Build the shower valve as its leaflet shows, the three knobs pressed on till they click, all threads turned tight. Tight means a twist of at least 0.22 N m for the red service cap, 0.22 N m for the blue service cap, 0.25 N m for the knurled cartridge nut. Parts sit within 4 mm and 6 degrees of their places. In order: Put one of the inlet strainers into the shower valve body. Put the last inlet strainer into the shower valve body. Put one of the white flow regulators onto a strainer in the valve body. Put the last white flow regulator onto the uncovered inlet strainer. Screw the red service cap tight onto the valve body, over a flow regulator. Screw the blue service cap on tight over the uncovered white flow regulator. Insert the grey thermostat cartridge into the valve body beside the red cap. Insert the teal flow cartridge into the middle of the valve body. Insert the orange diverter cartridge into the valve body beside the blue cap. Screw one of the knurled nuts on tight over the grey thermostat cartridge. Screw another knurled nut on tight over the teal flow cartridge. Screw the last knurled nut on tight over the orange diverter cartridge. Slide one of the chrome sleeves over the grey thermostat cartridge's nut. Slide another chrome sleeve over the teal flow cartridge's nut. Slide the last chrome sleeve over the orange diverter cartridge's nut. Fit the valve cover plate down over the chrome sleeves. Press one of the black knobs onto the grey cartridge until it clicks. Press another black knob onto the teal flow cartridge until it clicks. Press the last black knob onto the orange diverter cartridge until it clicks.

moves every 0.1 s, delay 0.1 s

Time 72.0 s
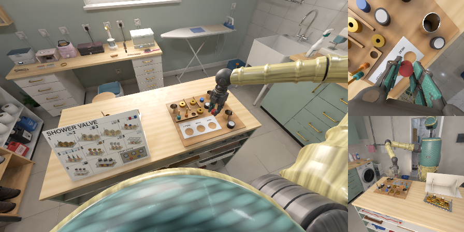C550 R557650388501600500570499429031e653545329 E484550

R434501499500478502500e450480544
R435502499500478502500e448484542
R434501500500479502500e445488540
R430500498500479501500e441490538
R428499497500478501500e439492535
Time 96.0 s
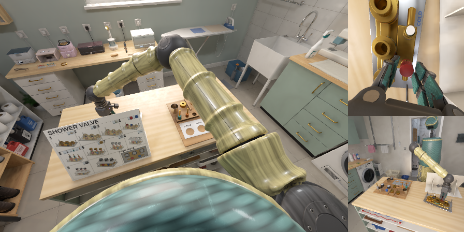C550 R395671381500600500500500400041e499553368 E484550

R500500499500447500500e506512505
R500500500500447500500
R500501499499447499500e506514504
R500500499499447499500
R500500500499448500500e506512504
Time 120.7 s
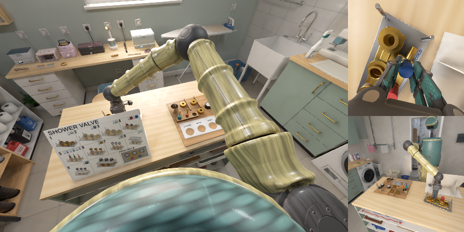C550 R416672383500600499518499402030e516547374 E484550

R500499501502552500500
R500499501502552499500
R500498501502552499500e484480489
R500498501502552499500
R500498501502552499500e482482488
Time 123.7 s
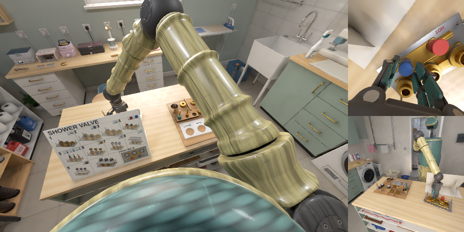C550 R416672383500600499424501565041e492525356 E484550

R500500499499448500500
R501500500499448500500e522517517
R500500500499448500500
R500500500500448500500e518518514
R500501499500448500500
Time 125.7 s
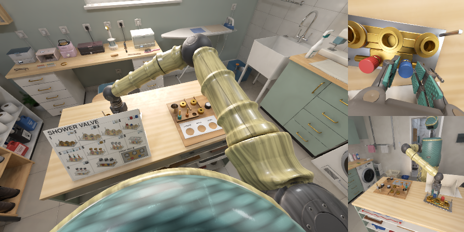C550 R416672383500600500600500504041e521555377 E484550

R500501499499472500500
hold
R500500500500499500500
R500499500500500500482
hold
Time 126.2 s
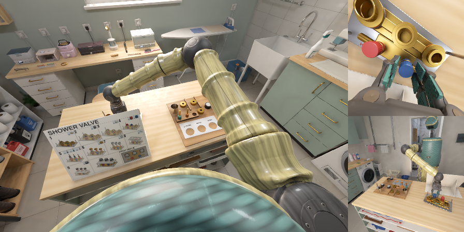C550 R416672383500600500592500538041e523558377 E484550

hold
hold
R500500500500505500500
R500500500501524500500e498497499
R500500500501542500490
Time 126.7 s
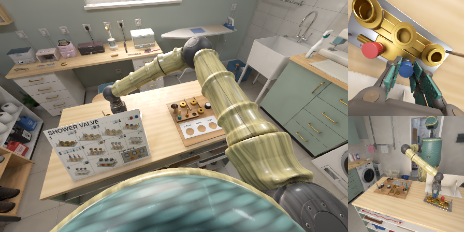C550 R416672383500600500595500532031e522557377 E484550

R500500500501551500500e496492498
R500500500501552500500
R500500500501552500500e492487496
R500499500501552500500e492488496
R500499500502552500500
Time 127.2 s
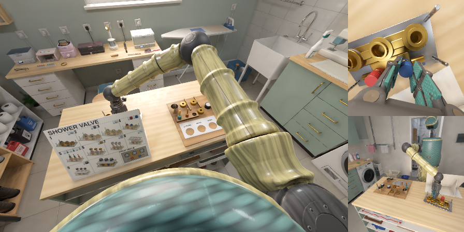C550 R416672383500600499582500442030e520553376 E484550

R500499501502552499500e490487495
R500499501502552499500
R500499501502552499500e490486494
R500499501502553499500
R500499501502552499500
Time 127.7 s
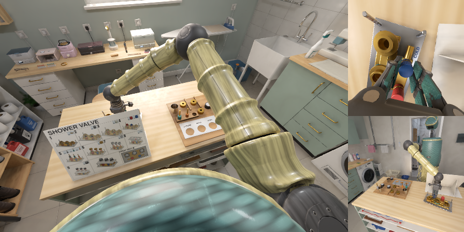C550 R416672383500600499499499400030e516547374 E484550

R500499501502552499500e486482491
R500498501502552499500
R500498501502553499500e483482489
R500498501502552499500
R500498501502552499500e481481487
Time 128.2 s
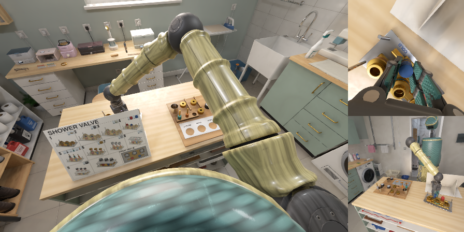C550 R416672383499600498416498445030e509539369 E484550

R500498501502552498500
R500498501502552498500e477481484
R500497501502553498500
R500497502501552498500
R500497502501552498500e475483480
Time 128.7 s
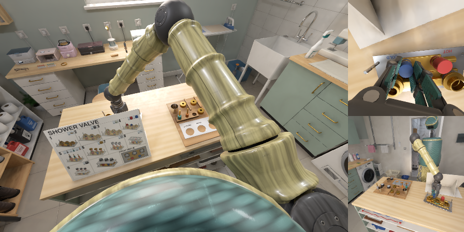C550 R416673383498600499408499538030e500530363 E484550

R500497502501552498500
R500497502501552498500e474486479
R500496502501552498500
R500496502501547498500e475489479
R500496502500529498500
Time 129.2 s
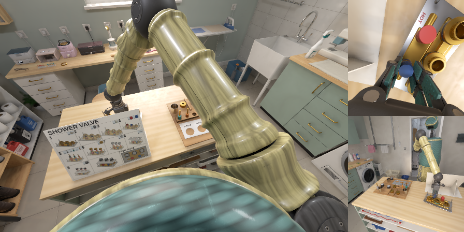C550 R416673383499600499478500598030e488522352 E484550

hold
R500496502500501499500
hold
R500496502500500499510
hold
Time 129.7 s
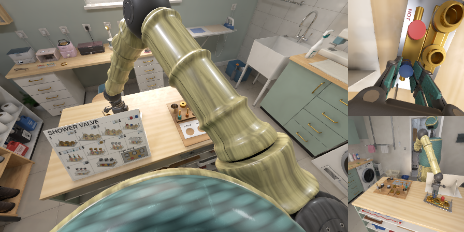C550 R416673383499600499495501600030e485521349 E484550

hold
hold
R499500499500494500500
R499500499500474500500
R500500499500455500500e520510518
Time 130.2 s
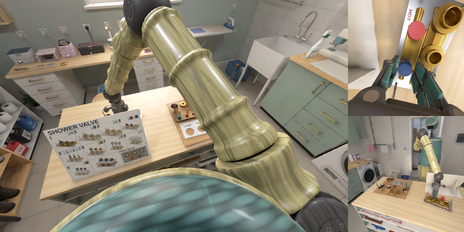C550 R416672383500600500487500599041e485521349 E484550

R501501500499447500500
R502501501499446500500e526515522
R500501500500446500500
R499500499500445500500e522516518
R500500499499445499500
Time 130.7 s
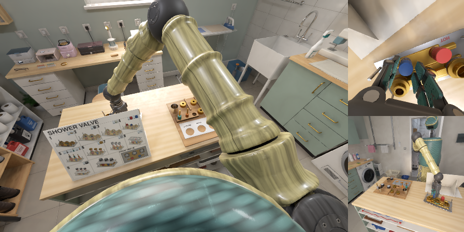C550 R416672383500600500410500544041e496527359 E484550

R501501500499446499500e522519517
R500501500499446500500
R500500499499445500500e519517513
R499500499499445500500
R500500500499446500500e516518511
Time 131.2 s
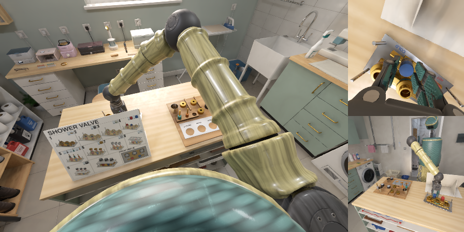C550 R416672383501600499416500446041e507537368 E484550

R500500500499446500500
R500501500500445500500e515517509
R499501499500445500500
R500500499499446500500e512515507
R500499499499447500500
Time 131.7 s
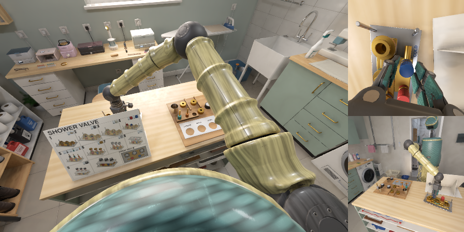C550 R416672383500600500501500400041e514545373 E484550

R501501499499448500500e510515506
R500500500499448500500
R499500499499448500500e508512504
R499500500500448500500
R500500499500448500500e508513504
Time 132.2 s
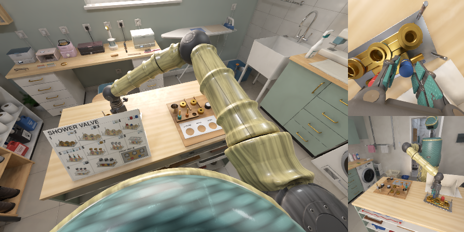C550 R416672383500600500583500445041e519552376 E484550

R500500500499448500500
R500501500499448500500
R500500500499448500500e505508502
R500500499499448500500e507511503
R500500499500462500500
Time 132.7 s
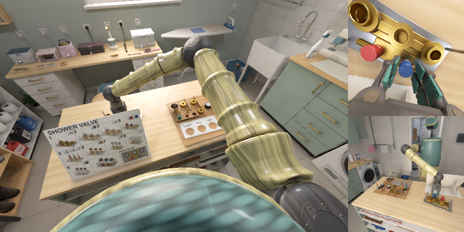C550 R416672383500600500593500538041e523557377 E484550

R500500500500482500500
hold
R500499500500500500483
R500499500
hold
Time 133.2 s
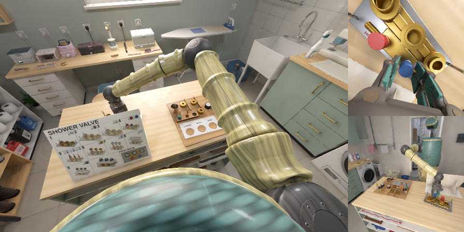C550 R416672383500600500580500560034e524559378 E484550

hold
hold
R500500500500514500500e500500500
R500500500500535500490
R500500500501548500500e496492498
R500500500501551500500
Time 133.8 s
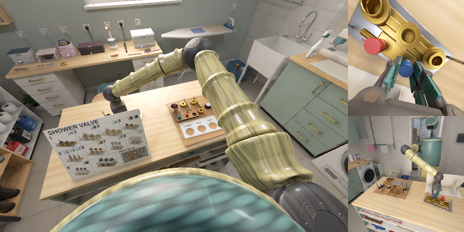C550 R416672383500600500592500539031e523558377 E484550

R500500500501552500500e496492498
R500500500501552500500
R500500500501552500500e494490497
R500500500502552500500
R500499500502552499500e491486495
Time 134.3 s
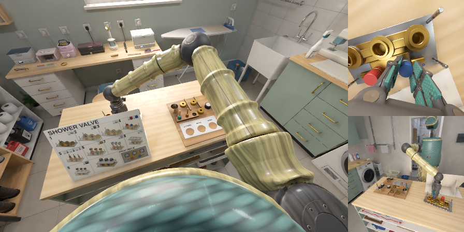C550 R416672383500600499585500447030e520554376 E484550

R500499500502553499500
R500499500502552500500e490487495
R500499501502552500500
R500499501502552499500e488485493
R500499501502552499500
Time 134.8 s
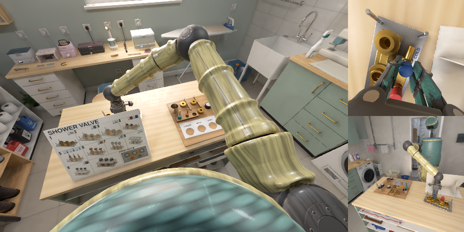C550 R416672383500600499504499400030e516547374 E484550

R500499501502553499500e486482491
R500499501502552499500
R500498501502552499500e484482490
R500498501502552498500
R500498501502552498500e480481487
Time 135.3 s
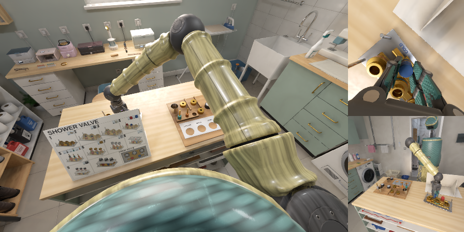C550 R416672383499600498420498440030e510539370 E484550

R500498502502553498500
R500498502501554498500e478481484
R500498502501554499500
R500498501502554499500e477481482
R500498501502555499500
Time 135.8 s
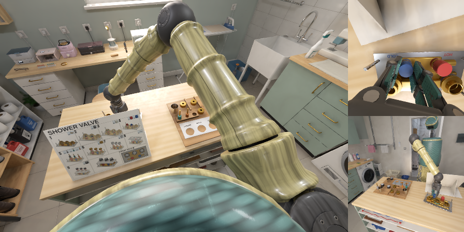C550 R416672383500600499405500530031e501531363 E484550

R500497502501556499500
R499497501501556500500e475484479
R500497502502542500500
R499497502501522500500
hold
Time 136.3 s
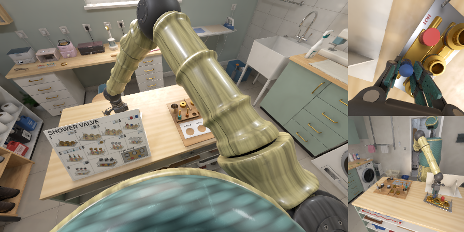C550 R416673383500600499465501594031e490524354 E484550

hold
R500497502501501500513
hold
hold
hold
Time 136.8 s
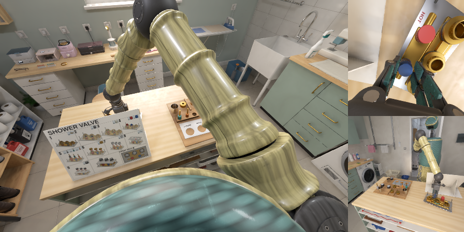C550 R416672383500600500470500595043e489523353 E484550

R500501499
hold
hold
hold
R504491500
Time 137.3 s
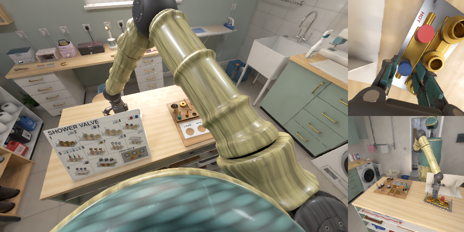C550 R416672383500600500470500596043e489523353 E484550

R511482502500500500503
R525479505e524480503
R537482507e532480507
R542488509
R540492509
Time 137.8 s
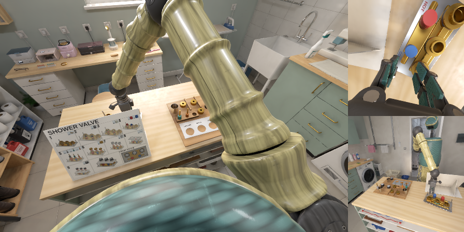C550 R428664386500600500470500596046e497515354 E484550

R533496506
R528496505
R532497507e524494506
R541497511
R552496515
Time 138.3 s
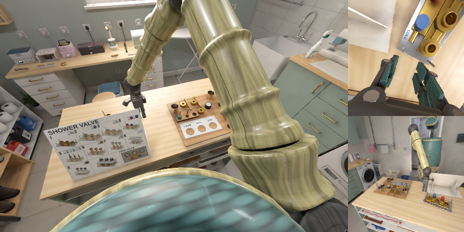C550 R447662390500600500470500595046e511508356 E484550

R560495519e546492509
R563495521e552494510
R564495524e552496508
R563495526e552498506
R562495526499500499500e552500505
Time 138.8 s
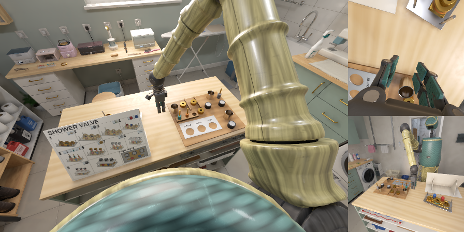C550 R479659402499600500470500596046e535504361 E484550

R562495527e551502504
R562495529e551503502
R562495529500500500500e550505500
R561494528e550506498
R561494528e548508497
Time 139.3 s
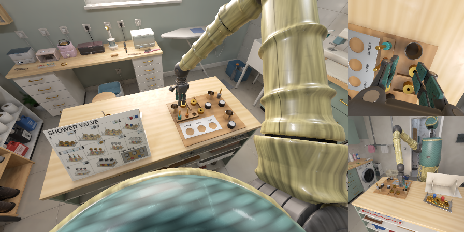C550 R512657418499600499470500595047e563506363 E484550

R561494529e546510496
R561495528e544511495
R562495528e541512495
R561495528e539514495
R561495529e537516494
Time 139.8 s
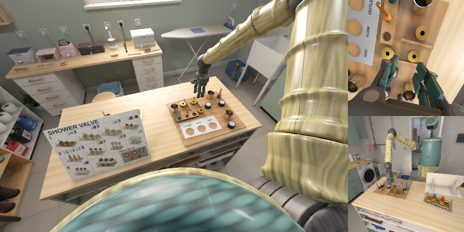C550 R545654435499600500470500595047e589512361 E484550

R560495528e533517495
R559495528e530517495
R555496526e524517497
R549498523e519517498
R540500519e514516500
